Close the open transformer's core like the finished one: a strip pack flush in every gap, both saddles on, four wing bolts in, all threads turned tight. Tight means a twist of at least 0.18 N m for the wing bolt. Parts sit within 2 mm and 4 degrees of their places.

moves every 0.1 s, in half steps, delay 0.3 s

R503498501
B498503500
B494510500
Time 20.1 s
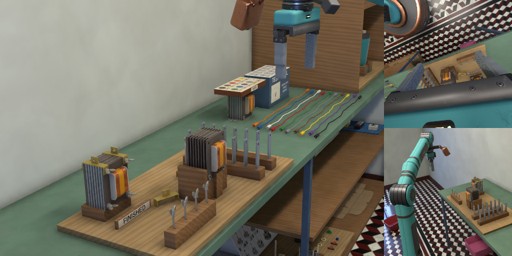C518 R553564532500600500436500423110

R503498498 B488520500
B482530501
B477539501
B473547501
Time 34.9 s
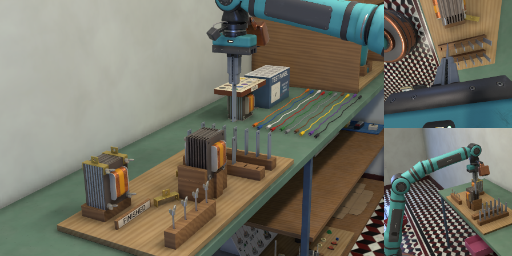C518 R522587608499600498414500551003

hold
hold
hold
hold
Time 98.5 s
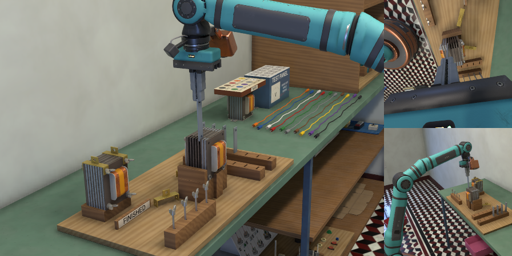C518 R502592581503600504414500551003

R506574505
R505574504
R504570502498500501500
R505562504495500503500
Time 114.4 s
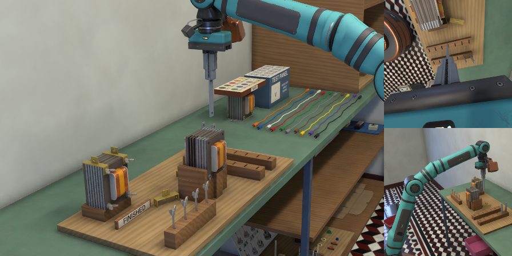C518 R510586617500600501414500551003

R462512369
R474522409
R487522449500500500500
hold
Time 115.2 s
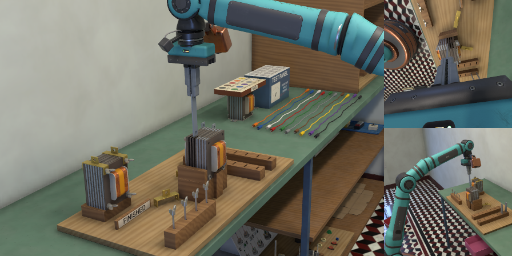C518 R499589583502600503414500551003

hold
hold
R507496503
hold
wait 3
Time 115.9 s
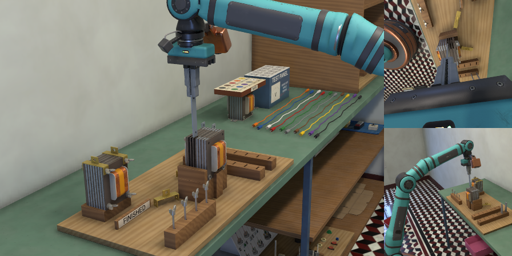C518 R499589582502600503414500551003

R503500501
R503502501
R503508501
R503514501
R503526501
R504536502
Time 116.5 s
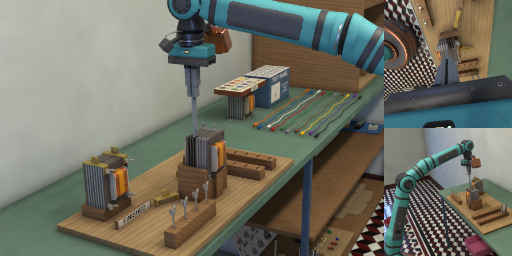C518 R499589583502600503414500551003

R505552504
R507562507
R507570507
R506574505
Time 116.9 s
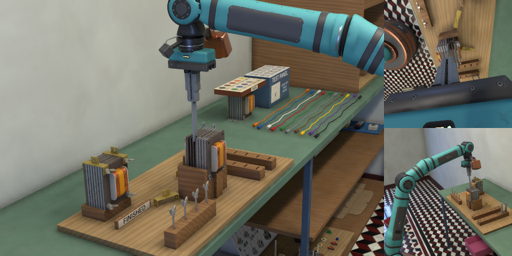C518 R499593583502600503414500551003

R505574504
R504570502498500501500
R505562504495500503500
R505554504493500504500
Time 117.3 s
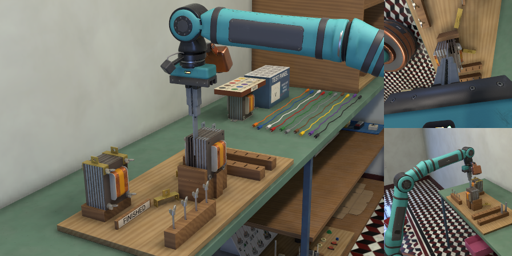C518 R499605584502600503414500551003

R505536504493500504500
hold
hold
hold
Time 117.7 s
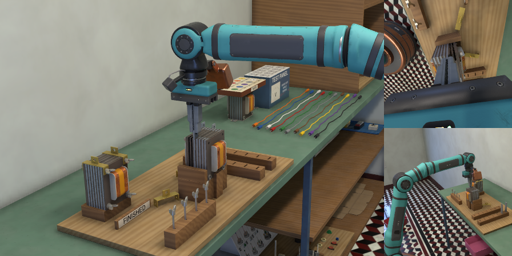C518 R500614584501600501414500551003

hold
R503498501500500500515
hold
hold
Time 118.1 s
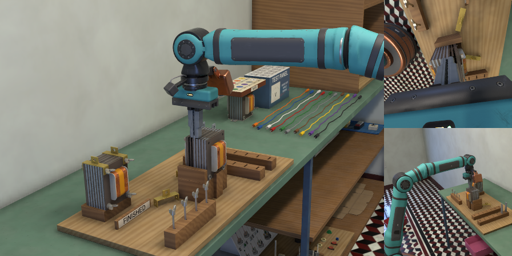C518 R500617584500600500414500551003

hold
R503486505
R506468513
R510462544
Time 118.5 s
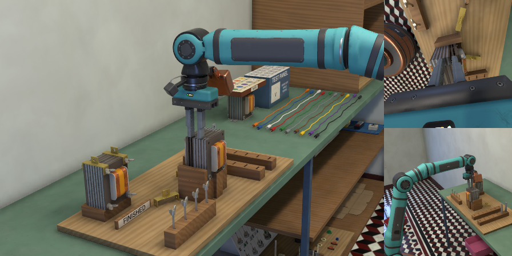C518 R500617585500600500414500551018

R519474589
R526494630
R532510657
R534516668
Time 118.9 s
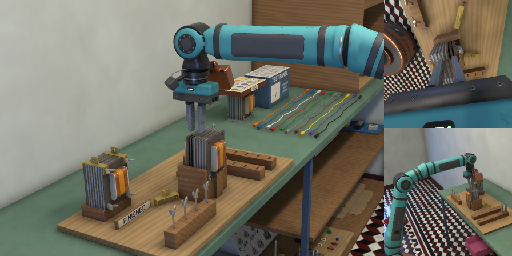C518 R501613588500600500414500551018

R536518671
R536518674
R536518674
R536518674
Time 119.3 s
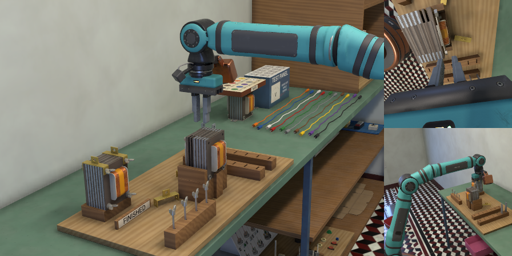C518 R505615614500600499414500551018

R536520671
R532536654
R528560626
R518578587
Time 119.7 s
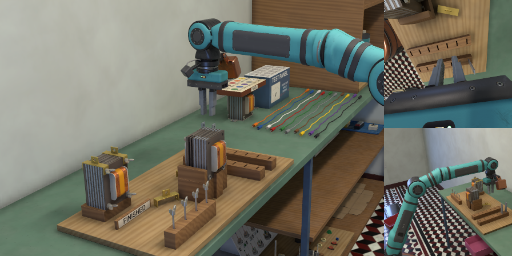C518 R510617638500600499414500551018

R511582548
R506564520
R503540505
hold
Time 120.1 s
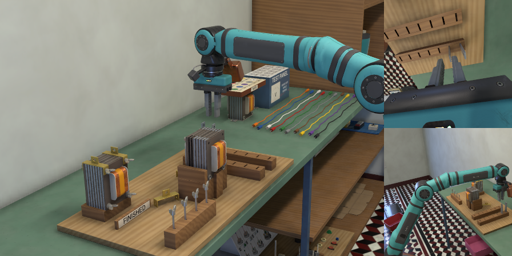C518 R513627657500600499414500551018

hold
hold
hold
hold
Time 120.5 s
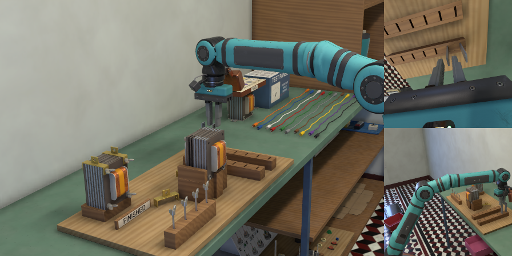C518 R514634659500600500414500551018

hold
R499498498
R498498497
hold
hold
R501496497
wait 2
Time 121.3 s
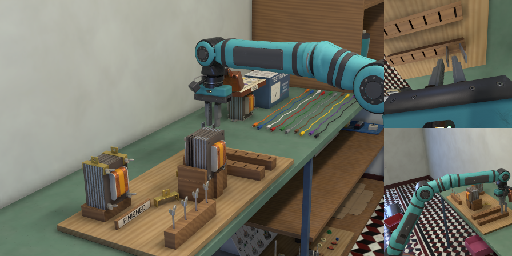C518 R513634659500600500414500551018

hold
hold
hold
R503498498502502499482
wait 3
R501484497
R501460497
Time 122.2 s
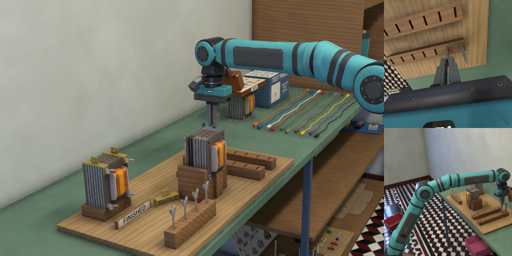C518 R514634659500600500414500551003

R499426496
R500392493
R496368476
R491354448
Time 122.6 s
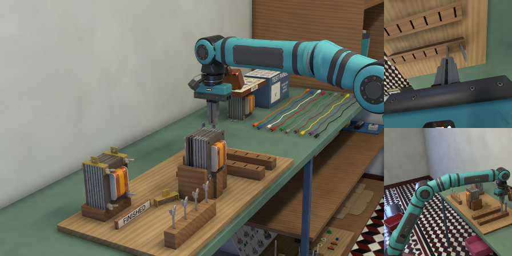C518 R514631659500600500414500552003

R484352416
R478358389
R474372373
R470386360
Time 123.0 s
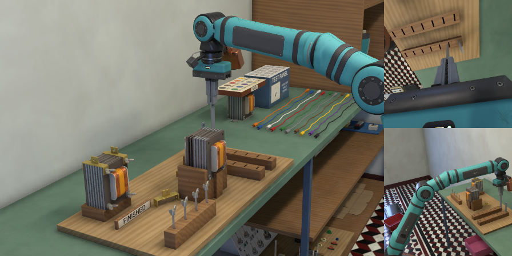C518 R513612655500600500414500552003

R469406347
R465430335500498500500
R464456326502498499500
R464476322
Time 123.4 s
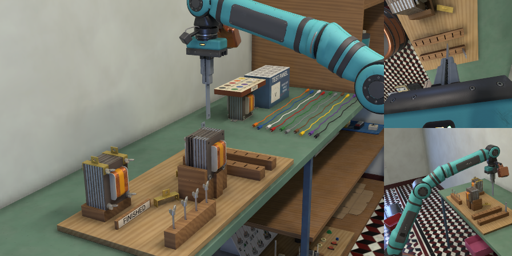C518 R508592636500600501414500552003

R464490322503500498500
R463496324
R468504346502500499500
R476518383
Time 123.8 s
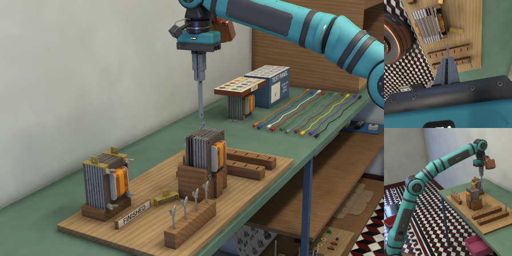C518 R503586609501600502414500551003

R487522427
R495518465
R500508486
hold
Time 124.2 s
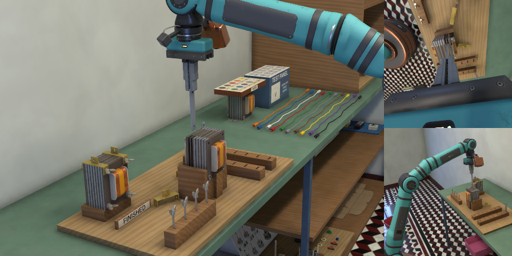C518 R497587586502600503414500551003

hold
hold
hold
hold
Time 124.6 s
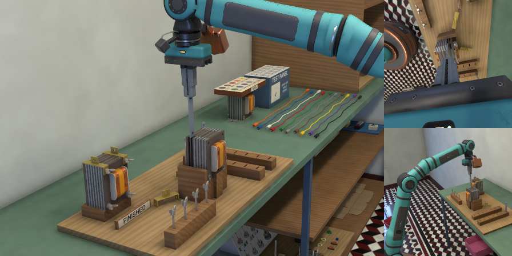C518 R497589583502600503414500551003

hold
R507496503
hold
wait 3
R503506501502500499500
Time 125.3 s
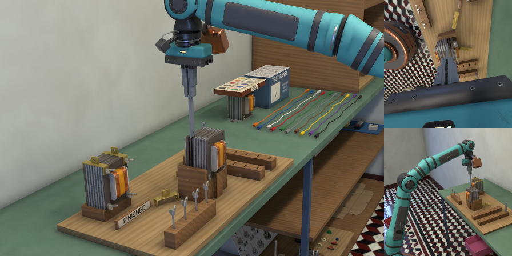C518 R497589584502600503414500551003

R503516501
R503528501
R504540502
R506552505
R507562507
R507570507
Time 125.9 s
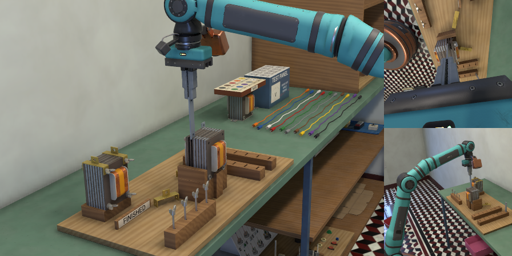C518 R497591584502600504414500551003

R506574505
R505574504
R504570502499500503500
R505562504498500504500
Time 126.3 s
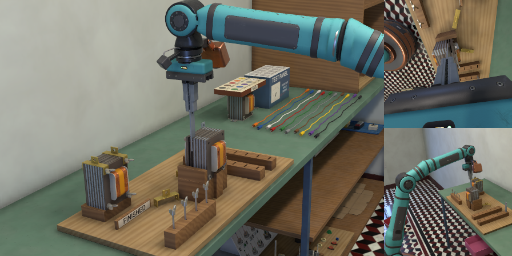C518 R498600585502600504414500551003

R505552504493500504500
R505534504
hold
hold
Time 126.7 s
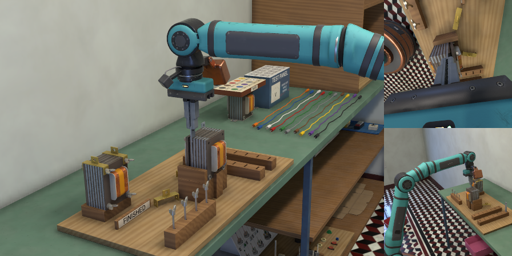C518 R498612585502600503414500551003

hold
R503498501
hold
R503498501500500500515
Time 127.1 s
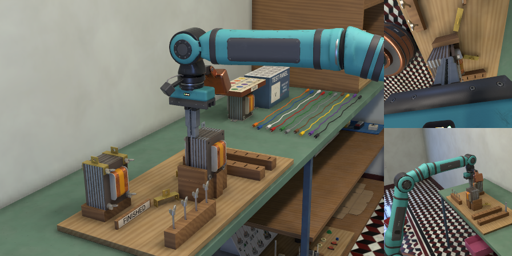C518 R498617585500600501414500551003

hold
hold
hold
R504494502
R504478509
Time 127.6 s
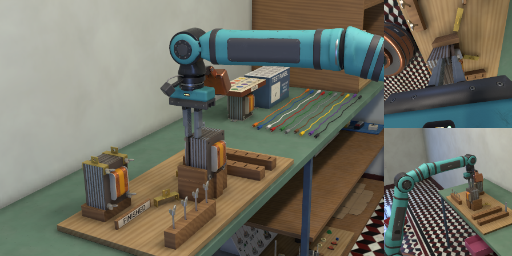C518 R498617586500600501414500551018

R505462525
R508466569
R514484616
R517504653
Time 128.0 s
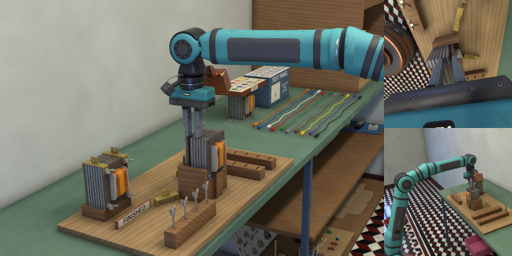C518 R498616586500600501414500551018

R520514672
R522516678
R523516680501500502500
R522516681
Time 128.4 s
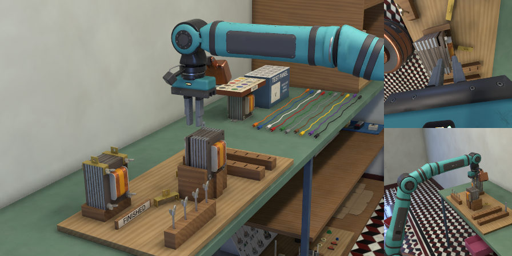C518 R499613600500600500414500551018

R522518681
R520520680
R520526675
R517546650
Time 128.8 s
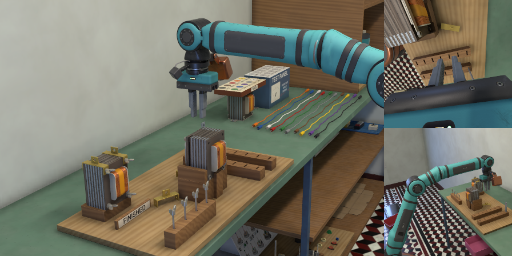C518 R502616627500600500414500551018

R514570616
R509582571
R506576537
R503554512
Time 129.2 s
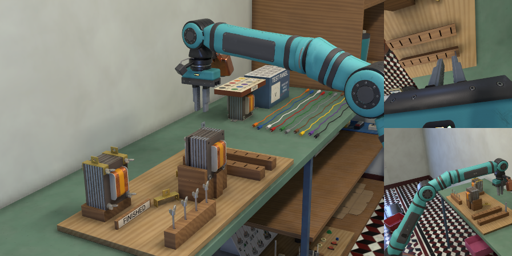C518 R505621657500600500414500551018

hold
hold
hold
hold
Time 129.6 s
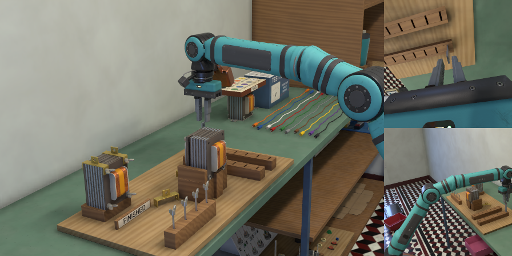C518 R506632664500600500414500551018

hold
hold
R501498497
R498498497
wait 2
R501496497
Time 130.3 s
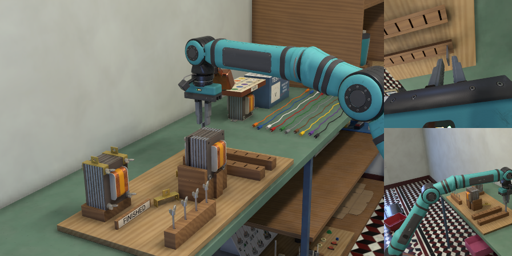C518 R506634664500600501414499551018

hold
hold
R501496497500500500482
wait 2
R502498499
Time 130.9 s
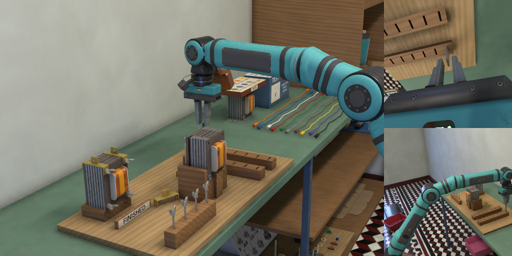C518 R505634664500600501414499551018

R502484499
R502462499
R502426496
R502390492
R498366472
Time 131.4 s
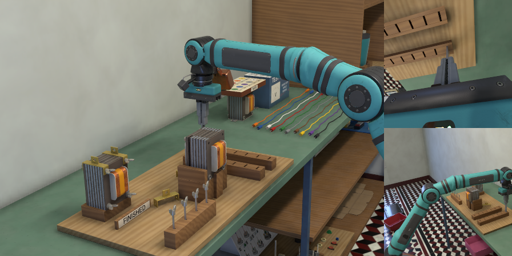C518 R505633664500600500414500551003

R494354441
R489358406
R486366379
R485376360
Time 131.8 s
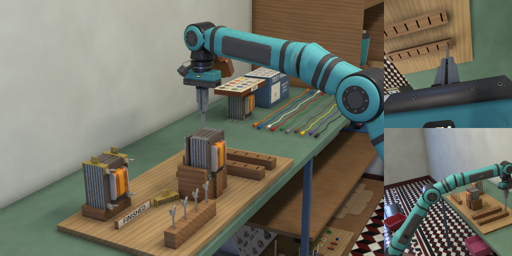C518 R505620663500600501414499551003

R483388350
R481406341
R480426332502500499500
R479452323
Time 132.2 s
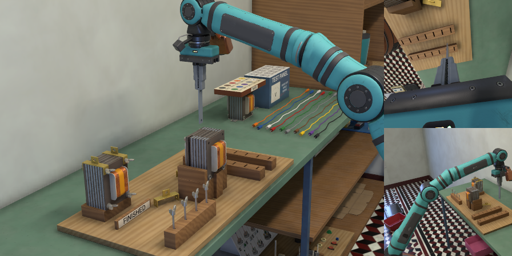C518 R503599647500600501414499551003

R478472319503500498500
R480486318503500498500
R480494320503500498500
R481504341
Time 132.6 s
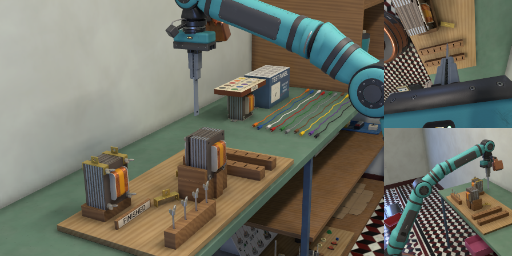C518 R500587622500600502414499551003

R488518380502500499500
R494524424
R499518462
R502508484
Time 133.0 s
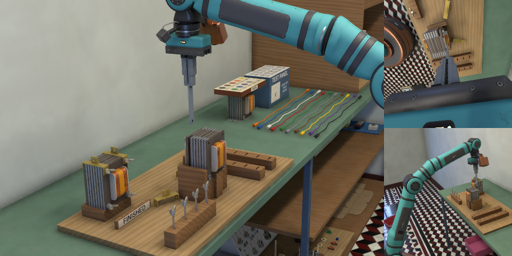C518 R496585594502600504414499551003

R503500493500500500500
hold
hold
hold
